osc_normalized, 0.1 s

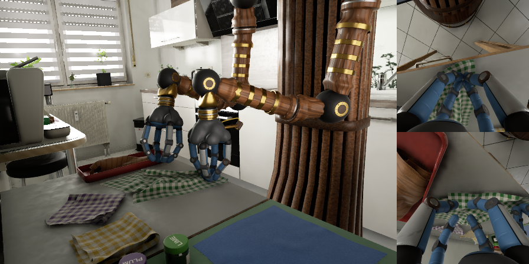R 588 -169 818, 32 21 -92, 13 95 26, 36, tips 0 -28 179, 28 0 179, 0 28 178, -28 0 179. L 514 8 785, 0 -1 -100, -54 84 0, 6, tips 0 13 179, 12 0 180, 0 -13 180, -13 0 179. Base. Camera 1007 630 1100, -58 -79 -22, -80 60 -5

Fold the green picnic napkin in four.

[0.004, 0.003, -0.028, 0.023, -0.029, 0.000, 0.63, 0.000, 0.000, 0.000, 0.000, 0.000, 0.000, 0.000, 0.000, 0.000, 0.000, 0.000, 0.000, 0.000, 0.000, 0.000, 0.000, 0.000, 0.000, 0.96, 0.000, 0.000, 0.000, 0.000, 0.000, 0.000, 0.000, 0.000, 0.000, 0.000, 0.000, 0.000, 0.000, 0.000, 0.000]
